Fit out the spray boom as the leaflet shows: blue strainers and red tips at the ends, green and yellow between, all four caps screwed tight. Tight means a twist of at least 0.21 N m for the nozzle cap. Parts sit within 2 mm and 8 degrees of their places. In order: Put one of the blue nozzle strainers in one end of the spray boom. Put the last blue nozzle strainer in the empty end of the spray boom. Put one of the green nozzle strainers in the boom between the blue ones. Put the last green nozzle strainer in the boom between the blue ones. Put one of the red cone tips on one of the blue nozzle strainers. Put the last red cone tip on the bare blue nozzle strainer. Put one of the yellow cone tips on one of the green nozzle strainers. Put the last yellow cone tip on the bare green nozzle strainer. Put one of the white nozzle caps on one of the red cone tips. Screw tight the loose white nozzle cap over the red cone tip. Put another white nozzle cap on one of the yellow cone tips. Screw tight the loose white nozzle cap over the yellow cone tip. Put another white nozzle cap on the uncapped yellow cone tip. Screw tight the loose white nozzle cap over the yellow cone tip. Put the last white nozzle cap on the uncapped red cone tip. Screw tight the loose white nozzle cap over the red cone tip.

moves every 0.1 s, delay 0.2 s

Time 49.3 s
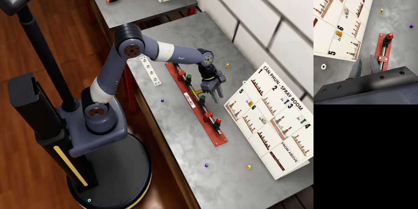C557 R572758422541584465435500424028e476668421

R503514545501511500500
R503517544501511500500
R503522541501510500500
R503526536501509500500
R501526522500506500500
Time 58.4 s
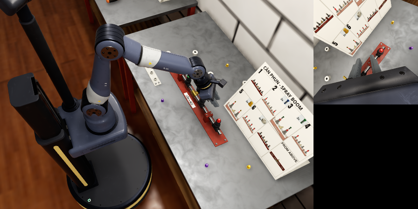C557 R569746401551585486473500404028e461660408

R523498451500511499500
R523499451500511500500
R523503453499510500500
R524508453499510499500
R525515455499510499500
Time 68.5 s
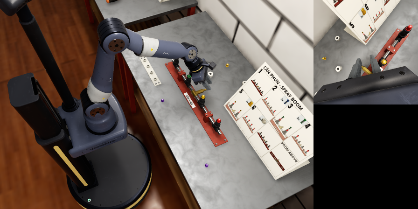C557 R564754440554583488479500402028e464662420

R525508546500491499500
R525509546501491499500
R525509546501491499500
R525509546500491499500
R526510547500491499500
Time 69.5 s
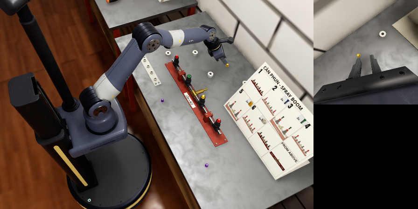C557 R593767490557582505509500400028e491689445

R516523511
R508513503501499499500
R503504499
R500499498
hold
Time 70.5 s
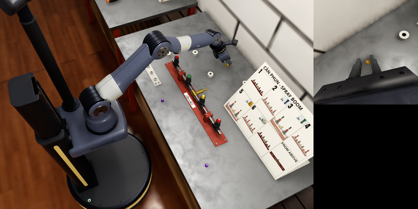C557 R600782496557582509514500401028e498703449

R499507499
hold
hold
hold
R500499499500500500480
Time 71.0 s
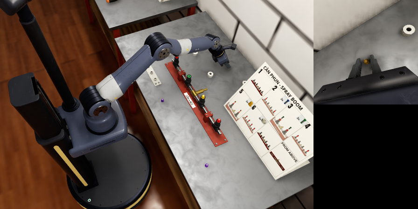C557 R600786496557582509514500401028e499705450

hold
hold
R499499499
R498497499
R491487496
R482476492500500500497
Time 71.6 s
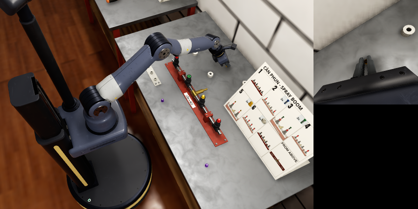C557 R600786496557582509514500401011e499704450

R471471484500501500497
R464473477500501500497
R461474473500501500504
R460476471500502501500
R460478471500503501500
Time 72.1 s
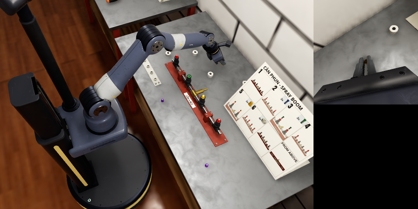C557 R587773489558581508514501401011e486684443

R461479470
R460478470499502500500
R460478470499503500500
R460479471
R460480470500502501500
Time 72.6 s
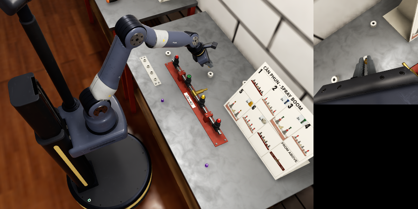C557 R565761473558581506510500400011e468666431

R459482469500502501500
R460486470500502501500
R469496477
R480506485
R491507493
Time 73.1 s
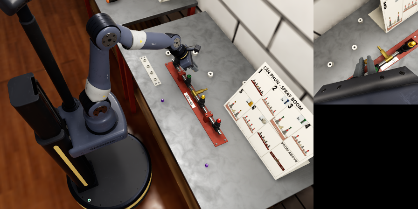C557 R544752458558581504506501400011e448657418

hold
hold
hold
R500501499
hold
R500502499
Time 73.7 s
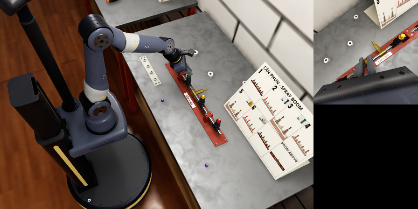C557 R540754455557582504506500400011e447657418

R501503500
R501504500
R500504500
R499505499
R499506499
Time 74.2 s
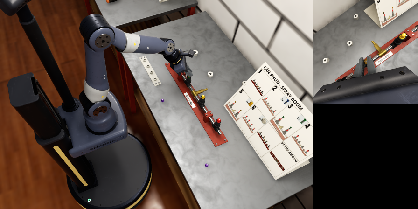C557 R541756455557582504506500400011e448657418

hold
hold
hold
R500500500500500500515
hold
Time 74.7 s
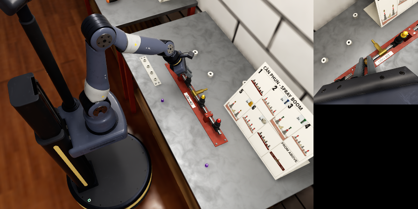C557 R541758455558582504506500400011e449657419

R500500499
hold
hold
hold
R498486502503503501520
R495474508508508503500
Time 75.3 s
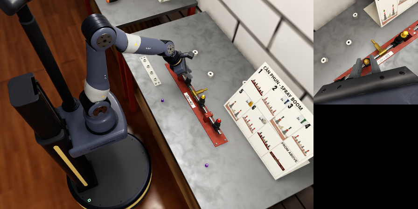C557 R541758455557582504506500400026e449657419

R486476522516515507500
R478486536522523512500
R474495543525529516500
R473501544525533519500
R474503542522536520500
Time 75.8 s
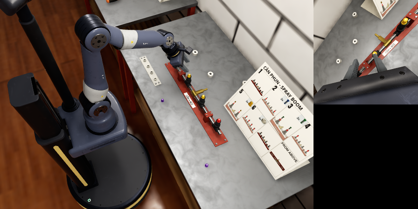C557 R534749467548587511477525406046e444656418

R474504542519538522500
R476507540514539522500
R477510540510541522500
R479514540506542520500
R482517540503542519500
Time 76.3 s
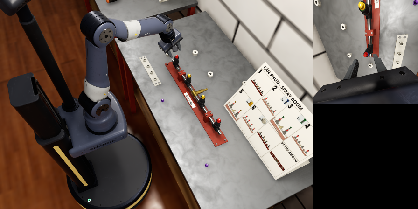C557 R519752492522596517410527464046e451659428

R486524539500543516500
R491531537497542514500
R498537532495539510500
R504539526494534507500
R506535518496524504500
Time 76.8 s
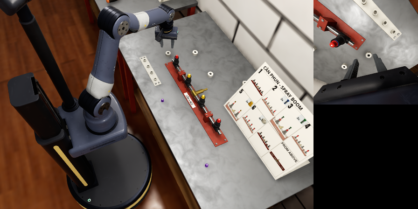C557 R512764511505600507405502532046e462671449

R507527511498514502500
R504514504
R501504500
R499499499500500499500
hold
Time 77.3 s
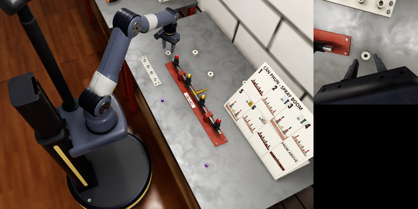C557 R515779518500600500420500560046e469681458

hold
hold
hold
R500499498
hold
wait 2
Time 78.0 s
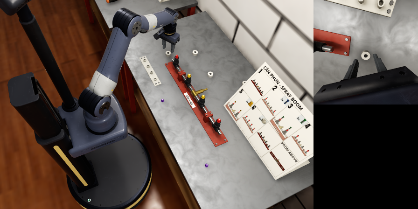C557 R515779518501600500420501560046e468680458

R499509498
R499519498
R499521498
R500515499
R500507499
hold
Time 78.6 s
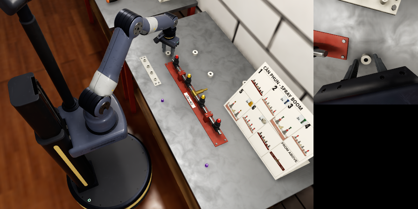C557 R515787518501600500420501560046e470683460

hold
R499499499501500500471
hold
hold
hold
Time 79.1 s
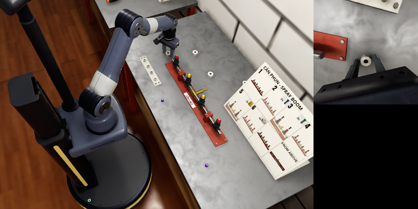C557 R515787518501600501420500560032e470683460

hold
hold
R500497498500499500500
R500485498500495500500
R500472498500488500500
R501463496500475500500
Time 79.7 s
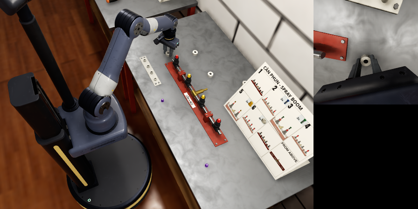C557 R515785518501600501418500557029e470682459

R502461493500462500500
R503463488500456500500
R504469483499456500500
R505473480499456500500
R506476479500456500500
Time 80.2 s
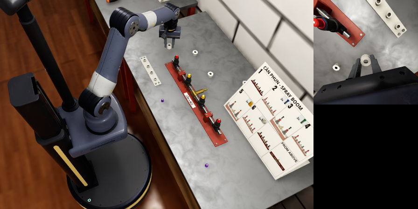C557 R516766513501600500400501494029e466675452

R506477478500455500500
R507478476500455500500
R507479475500455500500
R508479473500455500500
R508479469500455500500
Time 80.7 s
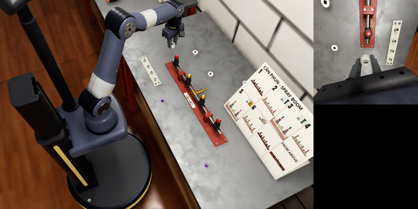C557 R520754502500600501437501422029e464669443

R509481468500458500500
R508492473500469500500
R505503481499482499500
R502505490499492499500
R500501496500498500500
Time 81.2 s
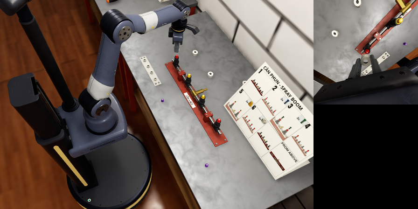C557 R524748488500600500495500400029e462665435

hold
hold
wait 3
R500500500
hold
hold
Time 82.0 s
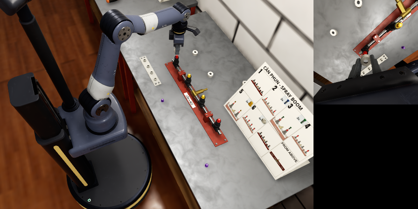C557 R525749487500600500497500400029e462665434

hold
R499503499
R500508500
R500512500
R500515499
R499515499
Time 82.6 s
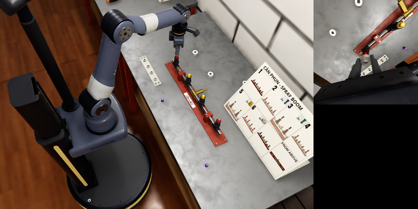C557 R525752487500600500497500400029e463665435

R499513499
R500510499
R500509499
R500507499
R499506499
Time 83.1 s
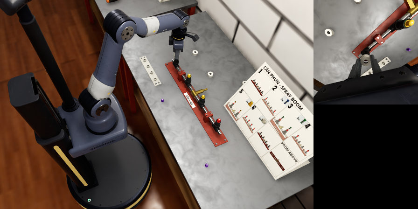C557 R525759487500600500497500400029e464667437

R499505499
hold
hold
R499501499500522500500
R499501499500544500500
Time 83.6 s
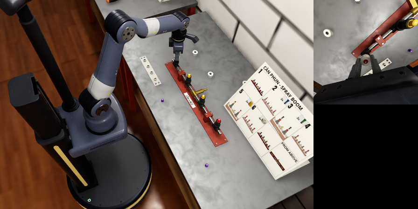C557 R525761487501600500497500400029e465667437

R499501499500555500500
R499500500500559500500
R499500500501559500500
R499500500501560500500
R499500500501561500500
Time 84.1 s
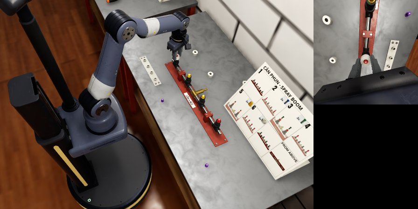C557 R525761487501600500416501445029e465667437

R499500500501560500500
R499500500501561500500
R499500500501561500500
R499500500501560500500
R499499500500560500500
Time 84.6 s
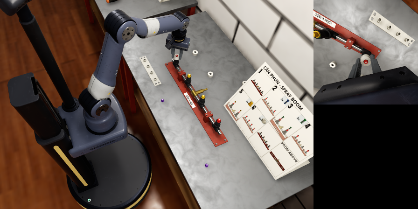C557 R525761487501600500415500552029e465667437

R500499500500560500500
R500499500501561500500
R500499500501560500500
R500499499500560500500
R500499499500559500500
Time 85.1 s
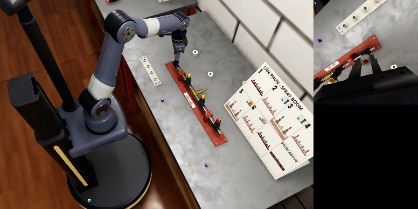C557 R525761487500600500511500599029e465667437

R500499499500561499500
R500499499500560500500
R500499499500560500500
R499498499500556500500
R499498499500551500500
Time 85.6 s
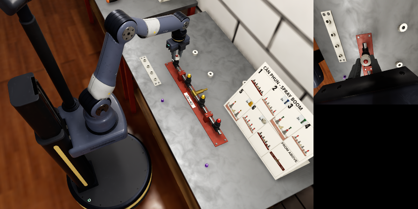C557 R525761487500600500594500534029e465667437

R499498499500532500500
hold
hold
hold
R499498499500500500514
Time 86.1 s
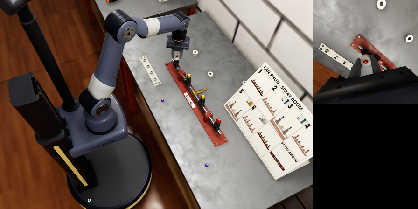C557 R525761487500600500599500486029e465667437

R499498499500500500509
hold
hold
R500500499500488500500
R500500499500467500500
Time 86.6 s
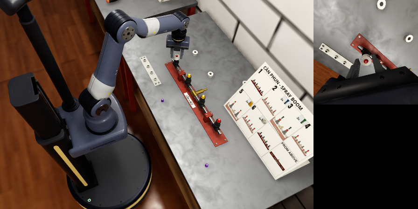C557 R525761487500600500599500486038e465667437

R500500499500451500500
R499499499500443500500
R499499499500440500500
R499499499500440500500
R500500499500440500500
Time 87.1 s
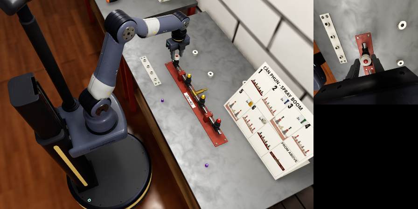C557 R525761487500600500574500567038e465667437

R500499499500440500500
R500499498500440500500
R500499499500441500500
R499500499500441500500
R499500499500440500500
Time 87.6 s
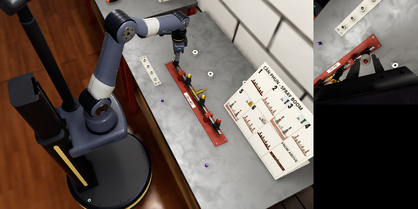C557 R525761487501600500473500596038e465667437

R500499499500440500500
R500499499500439500500
R499499499500440500500
R499499499500440500500
R500499499500440500500
